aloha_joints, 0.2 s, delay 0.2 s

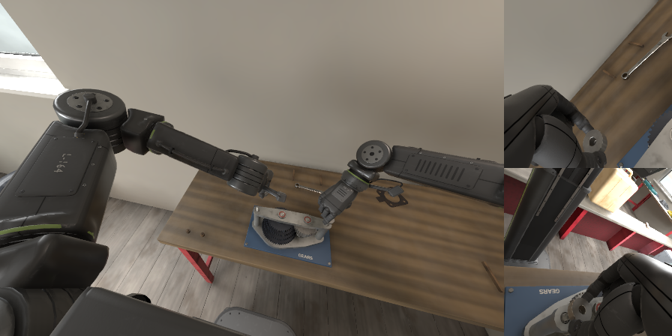R joints 97 44 -112 100 131 -72 -96, 418 -139 968, 0 0 -100, -75 66 0, 11, tips 13 23 104, 13 56 106, 6 37 56, -8 35 50, -18 34 45. L joints 100 34 -113 126 47 -71 96, 458 58 977, 1 0 -100, -99 15 -1, 10, tips 12 -24 104, 13 -56 105, 6 -38 53, -8 -36 47, -18 -35 43. Torso joints 755. Base. Camera 133 18 1426, 67 16 -72, 23 -97 0
[1.751, 0.594, -1.978, 2.207, 0.815, -1.231, 1.675, 0.13, 0.012, -0.024, 0.104, 0.013, -0.056, 0.105, 0.006, -0.038, 0.053, -0.008, -0.036, 0.047, -0.018, -0.035, 0.043, 1.689, 0.765, -1.948, 1.739, 2.283, -1.264, -1.673, 0.14, 0.013, 0.023, 0.104, 0.013, 0.056, 0.106, 0.006, 0.037, 0.056, -0.008, 0.035, 0.050, -0.018, 0.034, 0.045, 0.755, 0.000, 0.000, 0.000]

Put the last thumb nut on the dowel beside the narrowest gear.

[1.751, 0.594, -1.978, 2.207, 0.815, -1.231, 1.675, 0.00, 0.013, -0.035, 0.101, 0.014, -0.045, 0.102, 0.006, -0.038, 0.053, -0.008, -0.036, 0.046, -0.018, -0.035, 0.043, 1.679, 0.765, -1.950, 1.735, 2.275, -1.257, -1.679, 0.00, 0.012, 0.029, 0.104, 0.014, 0.050, 0.104, 0.006, 0.038, 0.055, -0.008, 0.035, 0.050, -0.018, 0.034, 0.045, 0.755, 0.000, 0.000, 0.000]
